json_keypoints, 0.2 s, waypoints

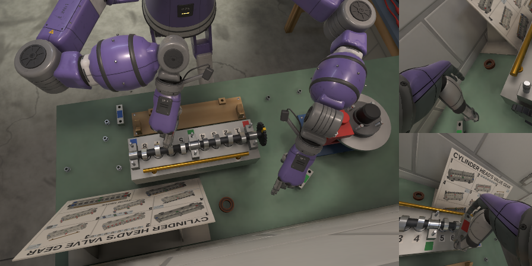R 453 -107 197, 0 -1 -100, 90 -45 0, 47, tips 15 5 125, 15 88 126, 6 45 63, -10 43 55. L 609 179 110, 0 0 -100, -84 54 0, 60, tips 15 4 124, 15 -98 125, 6 -43 74, -10 -40 66. Base. Camera 723 -98 868, -35 9 -93, 18 98 3
{"right": {"points": [452.5, -106.3, 317.3, 422.7, -92.2, 197.2, 482.6, -122.0, 197.4], "thumb": [15.1, 4.9, 124.5], "index": [15.1, 88.4, 125.6], "middle": [6.2, 45.0, 63.1], "ring": [-9.9, 43.2, 55.3]}, "left": {"points": [608.5, 179.1, 230.3, 574.9, 201.0, 110.3, 642.2, 157.5, 110.3], "thumb": [14.9, 4.5, 124.5], "index": [15.4, -97.8, 125.2], "middle": [6.4, -43.4, 74.2], "ring": [-9.8, -40.5, 65.6]}, "base": [0.0, 0.0, 0.000]}

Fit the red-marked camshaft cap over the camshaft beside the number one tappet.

{"right": {"points": [459.1, -52.5, 320.3, 434.4, -43.1, 200.4, 482.8, -60.6, 200.2], "thumb": [15.6, 21.7, 123.8], "index": [15.5, 71.1, 124.5], "middle": [6.2, 45.1, 63.1], "ring": [-9.9, 43.2, 55.2]}, "left": {"points": [610.9, 205.3, 220.3, 579.3, 229.5, 100.3, 642.6, 181.3, 100.3], "thumb": [15.0, 3.8, 124.4], "index": [15.4, -97.2, 125.1], "middle": [6.3, -43.1, 73.4], "ring": [-9.8, -40.2, 65.5]}}
